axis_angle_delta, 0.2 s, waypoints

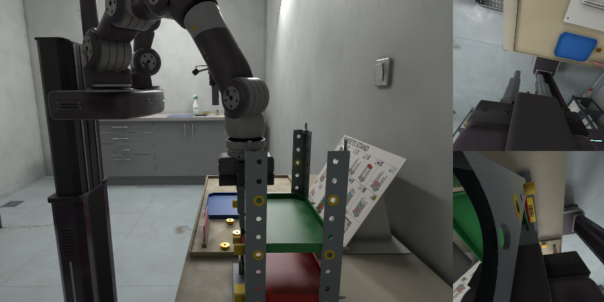R 418 -519 207, 1 0 -100, -100 1 -1, 2. L 330 330 387, 0 0 -100, 1 -100 0, 34. Base. Camera 386 -1042 444, -1 98 -20, 100 0 -1

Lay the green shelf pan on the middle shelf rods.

right position: 0.0 0.1 0.0; rotation: 0.59 0.81 -0.02 0.1; gripper: 1.6
left position: 0.0 0.0 0.0
base: 0.0 0.0 0.0
